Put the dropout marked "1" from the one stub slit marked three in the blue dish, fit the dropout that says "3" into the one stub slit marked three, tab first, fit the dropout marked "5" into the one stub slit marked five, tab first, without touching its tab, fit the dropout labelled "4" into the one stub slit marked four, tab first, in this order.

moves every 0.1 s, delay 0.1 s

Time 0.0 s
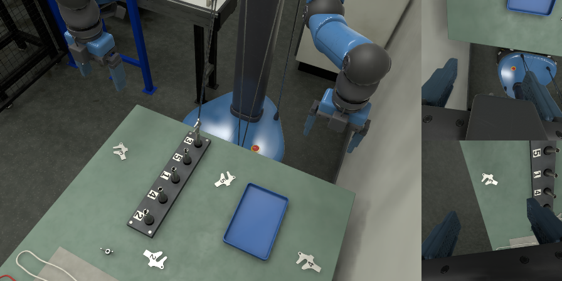C554 R437642398500600500587500451094e462609469 L571660364500600500413500549094e575626440

hold
B502500499
B506500496
B512499492
B518499489
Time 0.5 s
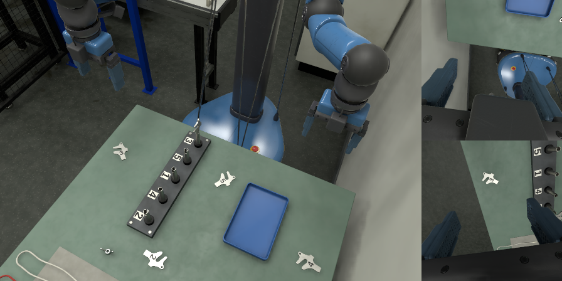C554 R435642397500600500587500450094e461609469 L569660363500600500413500550094e574626439

L498501498 B523499486
B526499484
B528498482
B529498481
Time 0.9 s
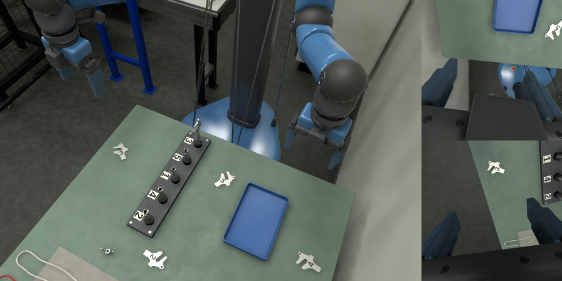C554 R424643393500600500585500447094e454609464 L556660352500600500415500553094e565626429

B530498481
B528498483
B525499484
B522499486
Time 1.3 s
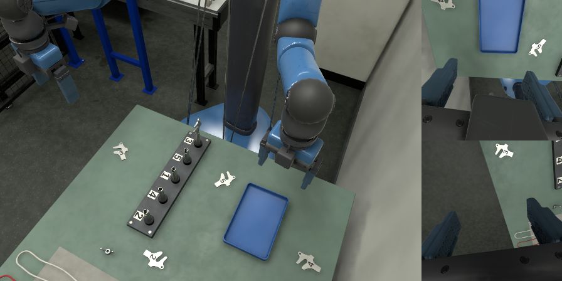C554 R410643389500600500581500442094e443609458 L539660341500600500419500558094e553626417

B517499489
B511499493
B506500496
hold
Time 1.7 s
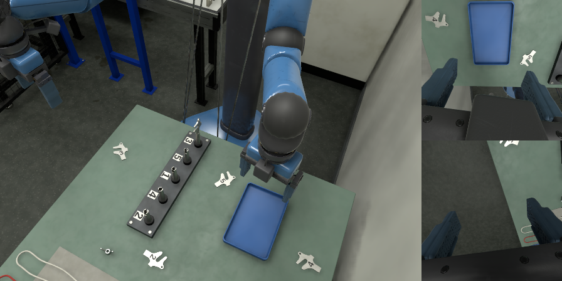C554 R402643387500600500580500440094e437609455 L530660335500600500420500560094e545626410

hold
hold
hold
hold
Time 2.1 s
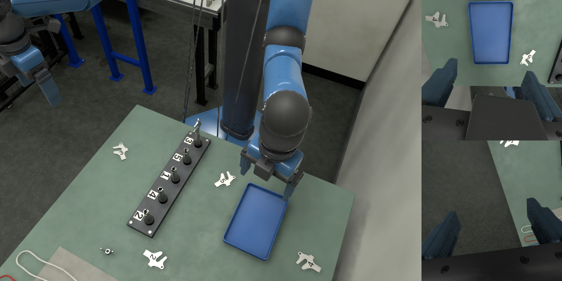C554 R403642387500600500580500439094e437609455 L531660336500600500420500561094e544626410

L496507505503496502463
L492514512506491505500
L488520519509486507500
L485523525513482509500
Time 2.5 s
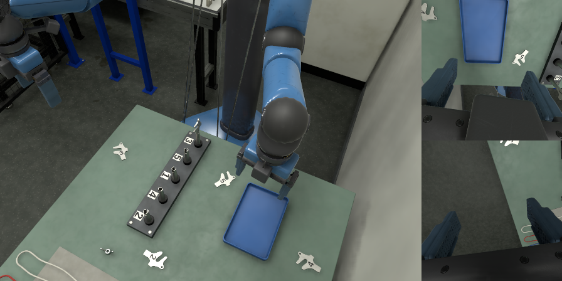C554 R402643387500600500580500439094e437609455 L528664339495600506415492553094e545627411

L483526530517479511500
L481526533519478511500
L481523533521478510500
L483519533522479510500
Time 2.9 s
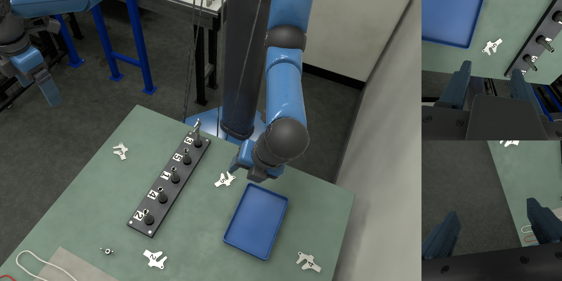C554 R402642387500600500580500439094e437609455 L520676352475593527407469518057e546628414

L484516534523480509500
L483514535524480509500
L482513536524480509500
L483511535524481508500
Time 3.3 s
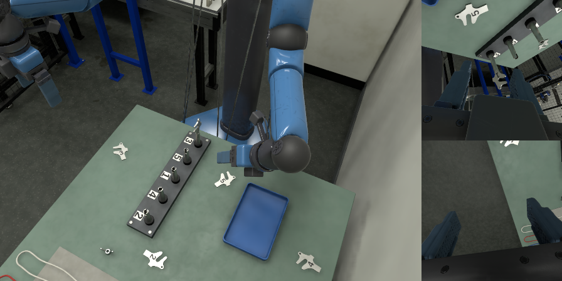C554 R402643387500600500580500439094e437609455 L513683368452574547413458475057e548630419

L485510534525481508500
L487510531525481508500
L489510529525481507500
L490509527524482507500
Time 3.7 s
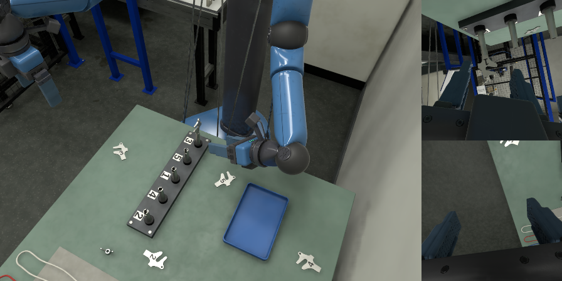C554 R402643387500600500580500439094e437609455 L506688382430548553430467437057e550632425

L486508525520484507500
L483507522516487505500
L484506516510492503500
L487504511
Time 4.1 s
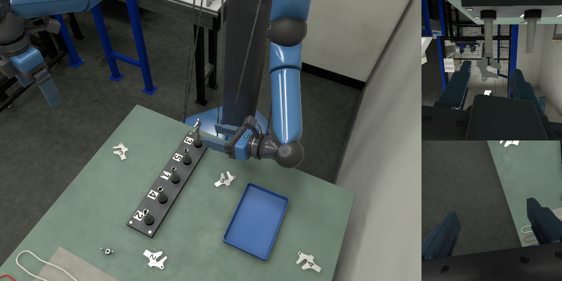C554 R402642387500600500580500439094e437609455 L500691392415527546449483416057e551633433

L493502506501499500500
hold
hold
hold
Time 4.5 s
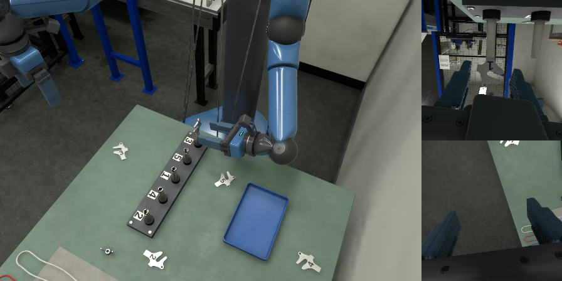C554 R402643387500600500580500439094e437609455 L497692395415525545450485415057e551633435

hold
L496502502499497500500
L492504504499495501500
L490502506500496501500
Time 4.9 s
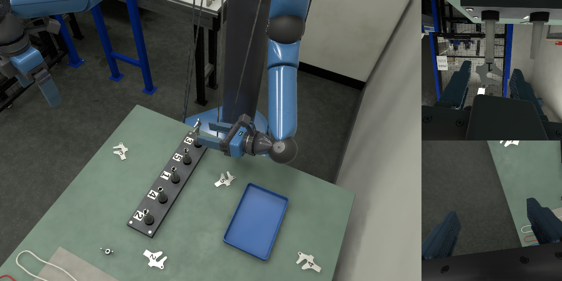C554 R402643387500600500580500439094e437609455 L496693395413526543453484413057e551634436

L490500506
L492499504
L495500503
hold
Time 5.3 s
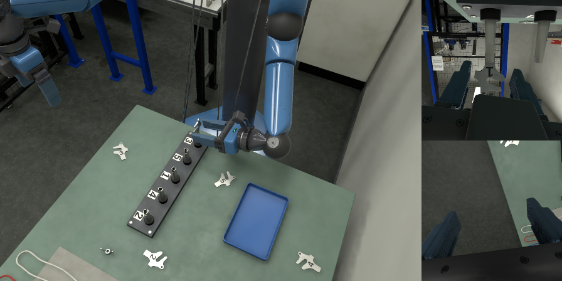C554 R402642387500600500580500439094e437609455 L492693397412525541455484412057e551634439

L499500501
L499500500500500500460
L499500500500500500460
L500499500500500500460
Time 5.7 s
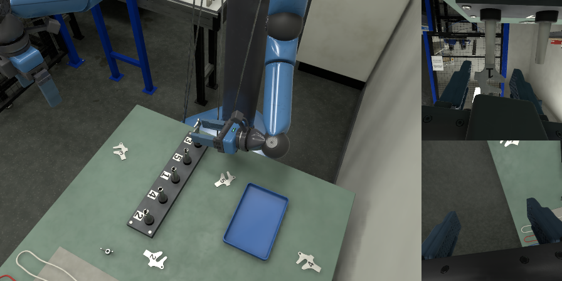C554 R402643387500600500580500439094e437609455 L492693397412525541455484412057e551634440

hold
L500500500500500500460
L500500500500500500460
L500500500500500500490
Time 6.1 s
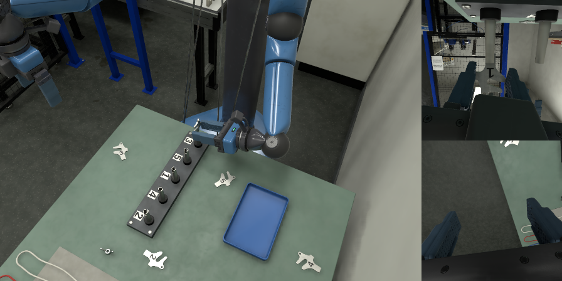C554 R402643387500600500580500439094e437609455 L492693397412525541455484412044e551634440

L500500500500500500490
L500500500500500500490
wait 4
L500498501
L500495501
L500491500
L500489499500500499500
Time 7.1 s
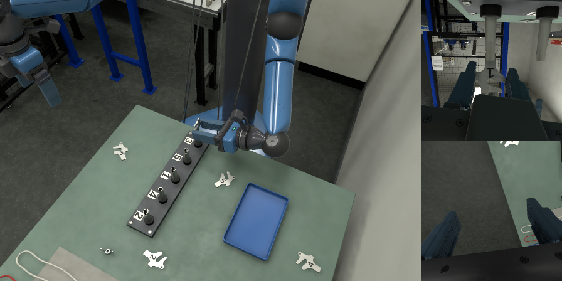C554 R402643387500600500580500439094e437609455 L492692398412525540455484412044e551634441

L502485497498501498500
L506484492495502495500
L513499480489504488500
L521515469483507482500
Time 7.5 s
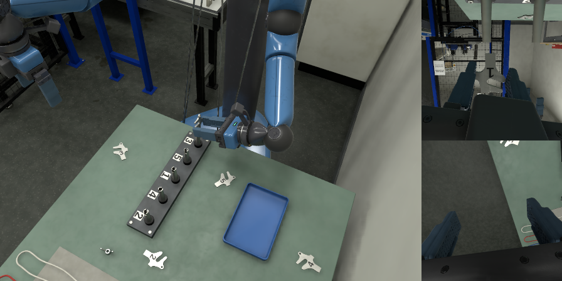C554 R402642387500600500580500439094e437609455 L494686395415534541452482414044e551634444

L525520463481508479500
L527519461480507478500
L527516462480507477500
L527514463480507477500
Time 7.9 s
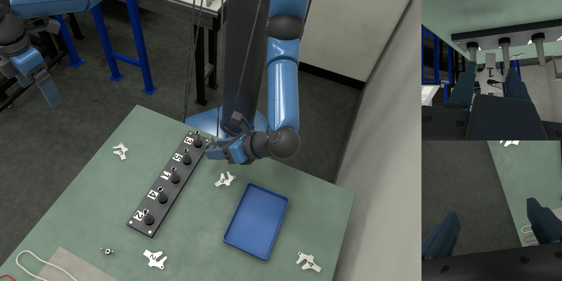C554 R402643387500600500580500439094e437609455 L505695378435568534436476427044e550634436

L527513463479507477500
L528514462479508477500
L529514460480508477500
L529514459480508477500
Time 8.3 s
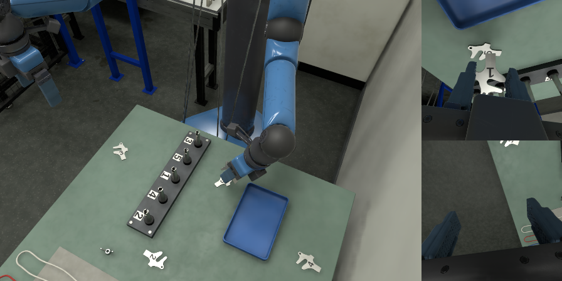C554 R402642387500600500580500439094e437609455 L517701361466593514421480442044e549633431

L530510460480508477500
L529505462480507478500
L525505468483507481500
L519507474486506484500
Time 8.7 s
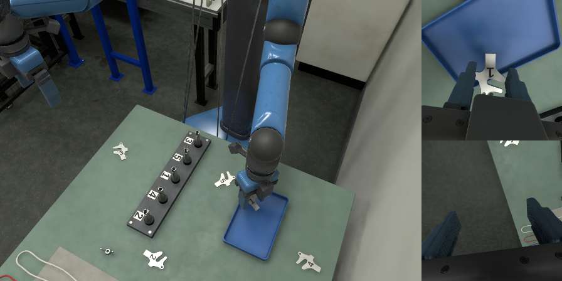C554 R402643387500600500580500439094e437609455 L529705344499599487410493456044e547632428

L511510484491504490500
L505512494496502496500
L501509499
L500503500
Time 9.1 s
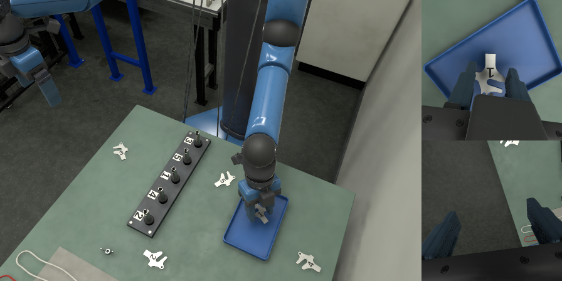C554 R402643387500600500580500439094e437609455 L534709338510597477408500461044e547632427

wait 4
L500500501
hold
hold
hold
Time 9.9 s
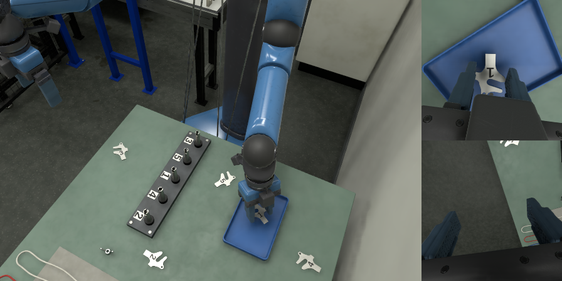C554 R402643387500600500580500439094e437609455 L534710338510597477408500461044e547632427

L500504501
L500509501
L500510500
L500509500
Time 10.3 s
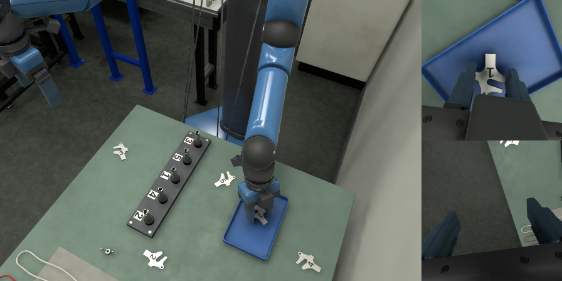C554 R402642387500600500580500439094e437609455 L534712338510597477408500461044e546632426

L500506500
L500503500499500499513
L501501500
L501501501500500500500
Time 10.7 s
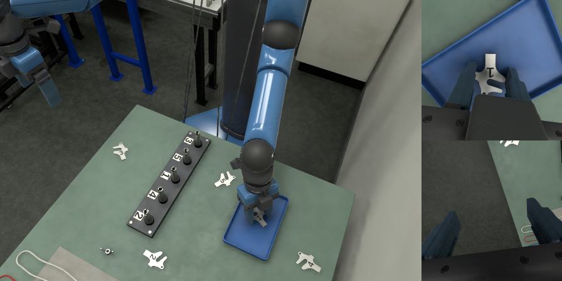C554 R402643387500600500580500439094e437609455 L533715338510596476408500461044e546632425

L500500501
hold
hold
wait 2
R503508502500496500463 L500492499
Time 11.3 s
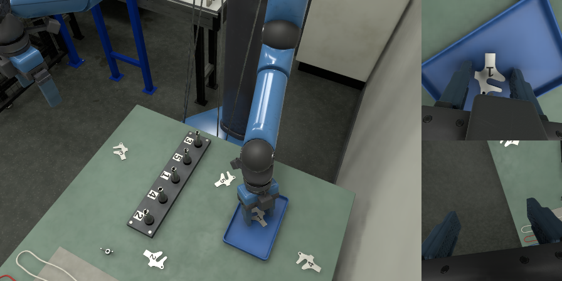C554 R402643387500600500580500439094e437609455 L534715338510597476408500461057e546632425

R507518504500491500500 L499484497499500500500
R511529506500485500500 L495478493496501501500
R514537507500480500500 L492475489494502502500
R518545509501477500500 L487474482491503502500
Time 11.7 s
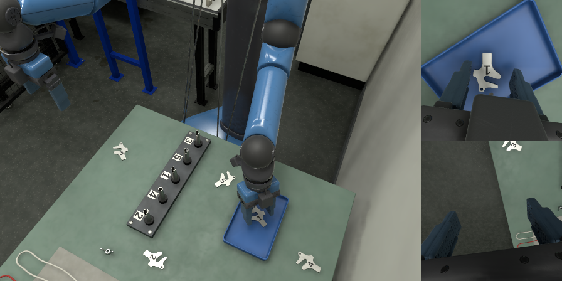C554 R405650388500600500587500451088e439612458 L533709336509596473408498462057e546632427

R519549510500475500500 L482475476487503503500
R520550510500473499500 L480476474486504504500
R520550510500474499500 L480475474486504504500
R519551511499475500500 L480473475487504503500
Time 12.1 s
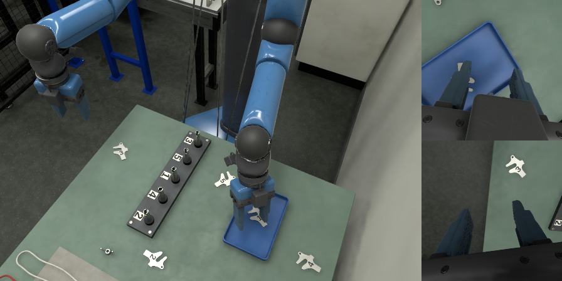C554 R413671392501600501599500487057e445619465 L525698327503590457406488468057e546632428

R519550511499475500500 L482472478488503503500
R520547512499473500500 L484472480488503503500
R521543512499473500500 L485473481489503502500
R517539511499479500500 L486476483490503502500
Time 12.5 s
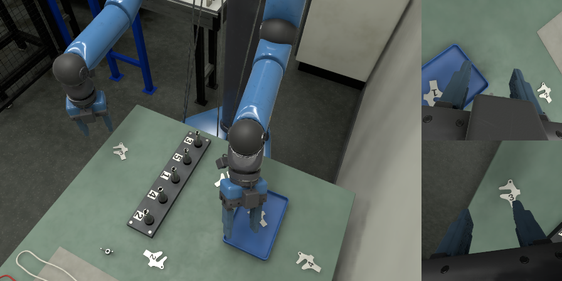C554 R422694397500600501596499527057e450623471 L517686317497580441406478476057e545632427

R511534507499486500500 L488481486492502502500
R506525504500492500500 L492488491495502502500
R502515501 L495493494497501501500
R501507501 L498497497498500500500
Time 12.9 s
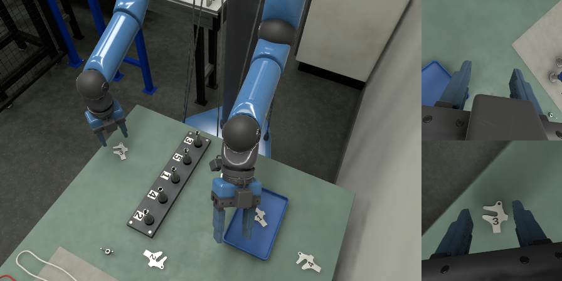C554 R428709400500600501587499549057e452624472 L512677311492573432406473482057e544632426

hold
hold
hold
hold
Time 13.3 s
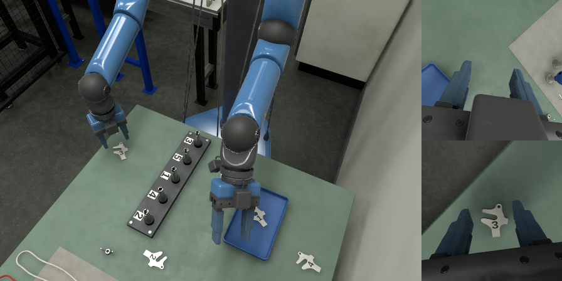C554 R428711401500600500587500549057e452624471 L511677310492572431406472482057e544632426

hold
R500505499500499500500
R500509498
R500510498
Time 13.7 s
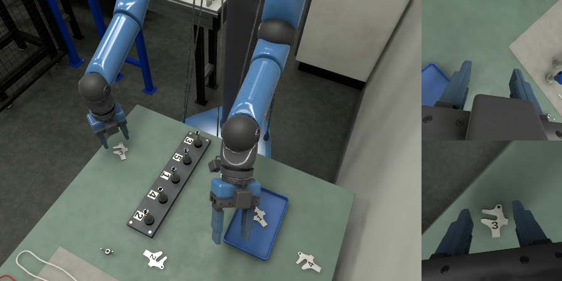C554 R428711401500600501587499550057e452624471 L511677310492572431406472482057e544632426

R500510499499500501500
R500509501
R500506501500500500500
R500503500
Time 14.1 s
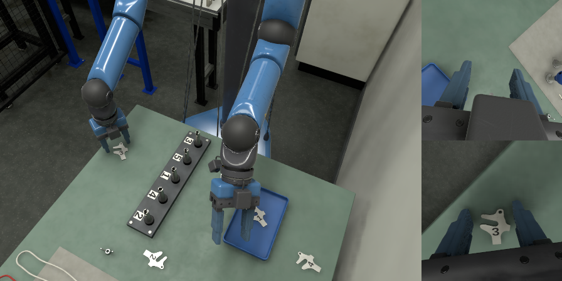C554 R428716400500600500587500550057e451622468 L511677310492572431406472482057e544632426

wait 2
R500501500500500500460
R500501500500500500460
R500501500500500500460
hold
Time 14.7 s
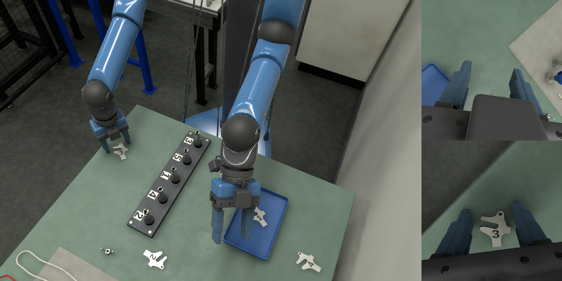C554 R428717400500600500587500550057e451622467 L511677310492572431406472482057e544632426

R501501501500500500460
R500502500500500500467
hold
hold
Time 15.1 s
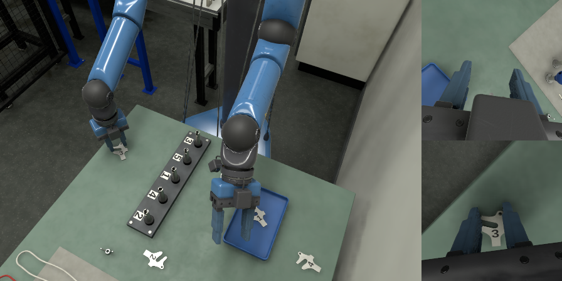C554 R428717400500600500587500550031e451622468 L511677310492572431406472482057e544632426

L500500500
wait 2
R500497500
R502492500501502499500
R509485501503507494500
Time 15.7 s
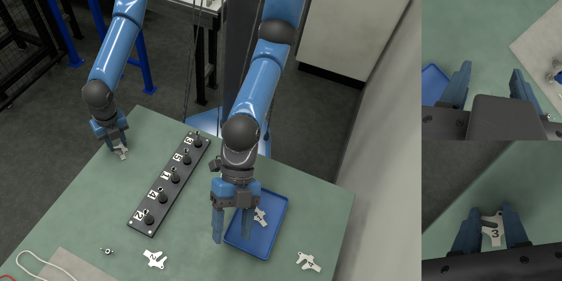C554 R428716400500600500587500550031e451622468 L511677310492572431406472482057e544632426

R517481503506513490500
R523484505510518486500
R528488505512521484500
R530489505513522483500
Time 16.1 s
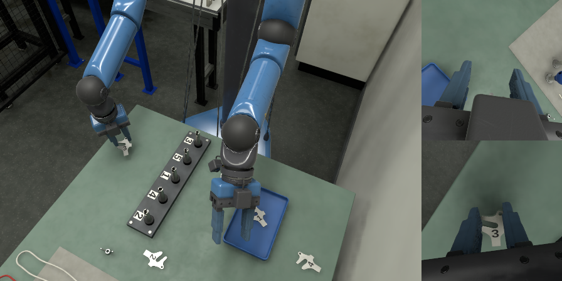C554 R435710401514599507593484533031e450621467 L511677310492572431406472482057e544632426

R530488505513523483500
R529485504513523483500
R530482503513523483500
R530481503513523483500
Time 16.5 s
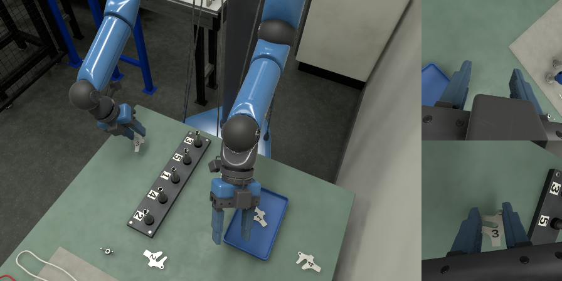C554 R448704403542589516591458495031e448617462 L511677310492572431406472482057e544632426

R529482502513523483500
R529483500513522483500
R529483499513522482500
R527484499514522482500
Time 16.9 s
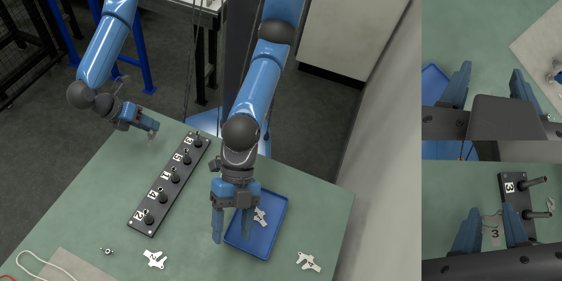C554 R461696403568572512569442457031e447618462 L511677310492572431406472482057e544632426

R526484499514521482500
R525484500515519481500
R523485500515518481500
R523486498515519481500
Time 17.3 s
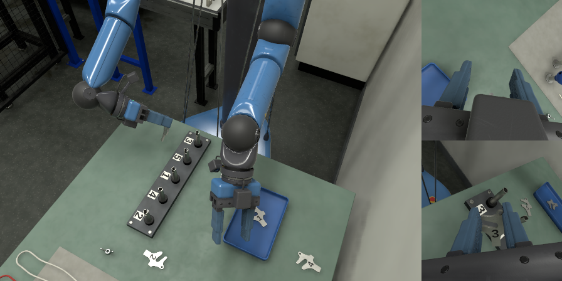C554 R473689403587549501534441427031e447620466 L511677310492572431406472482057e544632426

R523486496515520481500
R523485494515520481500
R523484493514520482500
R522482494515519482500
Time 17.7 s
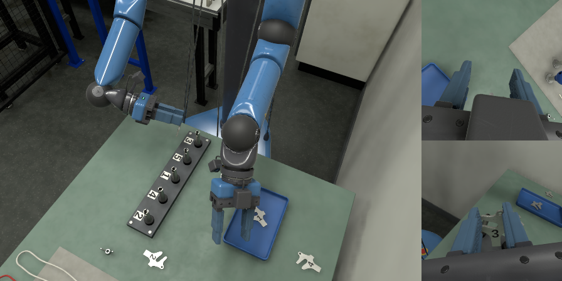C554 R483683401595524481493456410031e451625473 L511677310492572431406472482057e544632426

R520482496515518481500
R516489497513515483500
R511498499510512486500
R505505500505507492500
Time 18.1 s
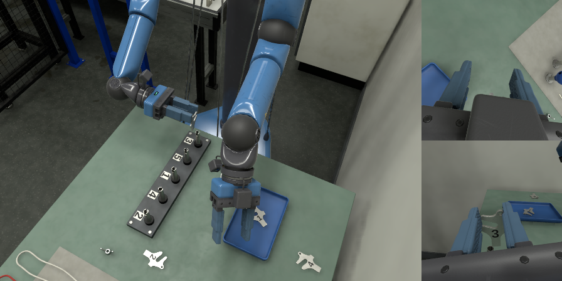C554 R491677398591505460461483410031e458630486 L511677310492572431406472482057e544632426

R501508501
R500505500500500500500
hold
hold
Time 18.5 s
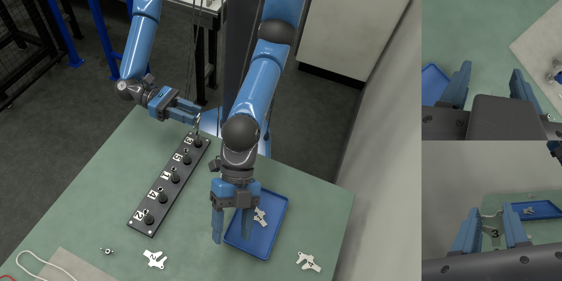C554 R492679398589500454454490412031e458630486 L511677310492572431406472482057e544632426

R501499501500500500500
hold
R500500500
R499502501
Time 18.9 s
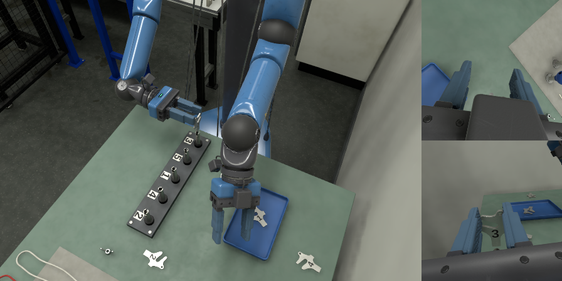C554 R493679398589500454454490412031e458630487 L511677310492572431406472482057e544632426

R498504501
R499505501
R500504500
R500503500
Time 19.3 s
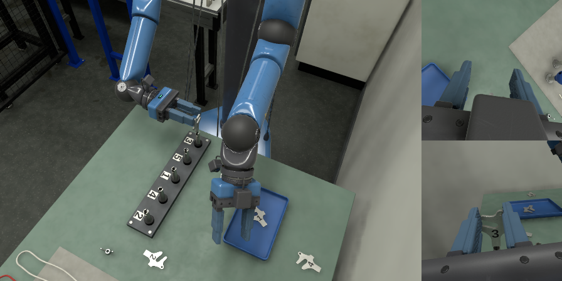C554 R492680399589500454454490412031e458630485 L511677310492572431406472482057e544632426

R500502500
R500502500
R501502500
hold
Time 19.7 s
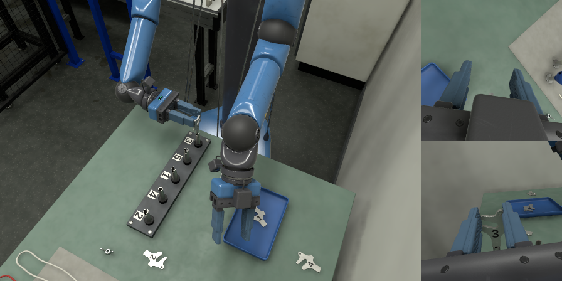C554 R492682399589500454454490412031e457630484 L511677310492572431406472482057e544632426

R501501500
R501502500
R500503500
R500503500
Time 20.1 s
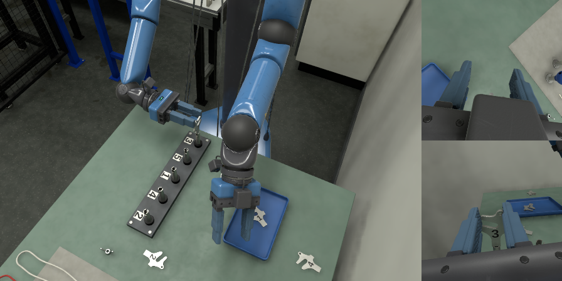C554 R493682399589500454454490412031e457629483 L511677310492572431406472482057e544632426

R499504500
R500504500
R500503500
R500502500
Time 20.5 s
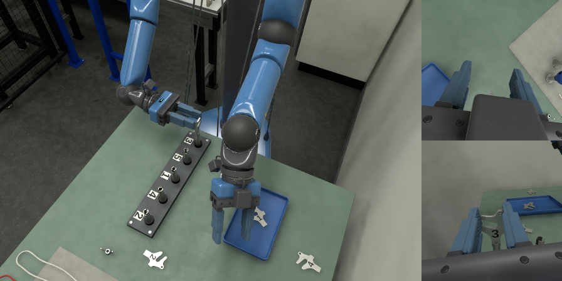C554 R493684399589500454454490412031e456628480 L511677310492572431406472482057e544632426

R500502500
hold
hold
R500502500
